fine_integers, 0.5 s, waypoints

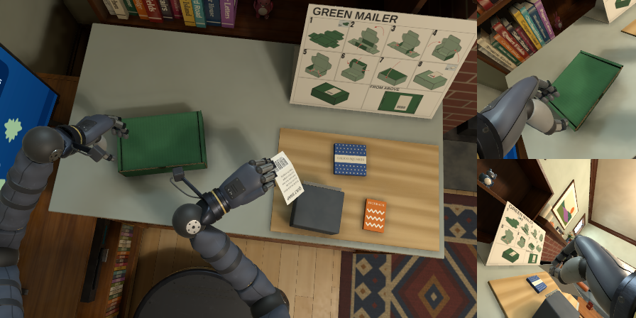R 551 -171 359, 48 -59 -65, 42 -50 76, 0, tips 15 39 124, 16 53 125, 6 44 73, -10 40 65, -21 39 58. L 572 206 306, -18 -18 -97, -97 21 14, 49, tips 15 -15 124, 21 -79 125, 4 -80 125, -12 -80 122, -27 -82 109. Base. Camera 351 -127 1214, 24 3 -97, 11 -99 0
55115,-17126,35904,21642,7865,3550,0,1512,3852,12421,1634,5349,12547,649,4366,7266,-991,3988,6464,-2095,3880,5849,57186,20611,30600,18305,-22347,330,4943,1519,-1490,12440,2084,-7905,12549,377,-7960,12513,-1232,-8004,12187,-2723,-8193,10920,0,0,0

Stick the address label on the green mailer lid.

53841,-10213,36078,18875,14324,6641,41,1530,3828,12383,1629,5307,12535,646,4367,7308,-998,3995,6494,-2142,3880,5903,57180,20603,30611,18311,-22352,330,4951,1545,-1460,12438,2081,-7926,12550,373,-7940,12509,-1237,-8036,12182,-2799,-8189,10920,-2,0,-2
